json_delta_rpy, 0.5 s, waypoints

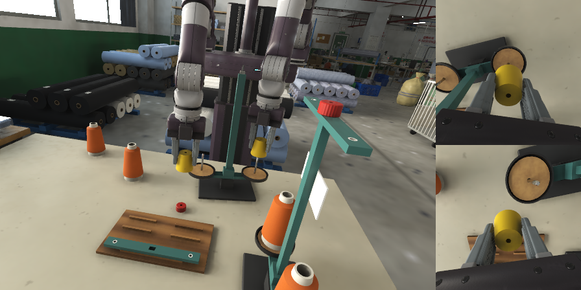R 545 -112 135, 0 0 -100, -15 99 0, 42. L 449 94 168, 0 0 -100, 23 97 0, 41. Base. Camera 1124 21 460, -91 -7 -42, -13 99 10

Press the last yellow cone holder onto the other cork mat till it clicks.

{"right": {"position": {"x": 0.0, "y": -0.2, "z": 0.0}, "rotation": {"roll": 0.0, "pitch": 0.1, "yaw": 0.0}, "grip": 0.34}, "left": {"position": {"x": -0.2, "y": -0.4, "z": -10.3}, "rotation": {"roll": 0.0, "pitch": 0.1, "yaw": -0.5}, "grip": 0.33}, "base": {"forward": -0.1, "left": 0.1, "turn_left": 0.0}}
